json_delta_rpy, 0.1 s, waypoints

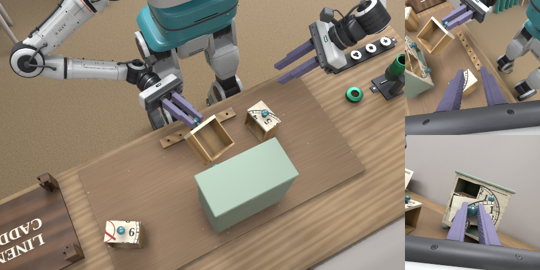R 437 -182 185, 94 33 12, 30 -93 20, 20. L 448 75 265, -22 -64 -74, -94 33 0, 35. Base. Camera 888 -368 1147, -38 18 -91, 44 90 -1

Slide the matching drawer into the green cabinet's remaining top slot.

{"right": {"position": {"x": 4.8, "y": 19.7, "z": 3.3}, "rotation": {"roll": 3.7, "pitch": -4.6, "yaw": -3.5}, "grip": 0.00}, "left": {"position": {"x": 0.5, "y": -1.3, "z": -0.5}, "rotation": {"roll": 0.1, "pitch": -0.2, "yaw": -0.1}}, "base": {"forward": -0.3, "left": 0.0, "turn_left": 0.0}}
